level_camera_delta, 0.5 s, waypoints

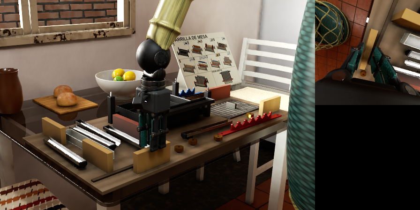R -7 403 966, 0 100 0, -69 0 73, 30. Base. Camera 515, 0 30 95, 100 -2 0

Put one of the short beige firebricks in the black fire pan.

R499511500 B500500500
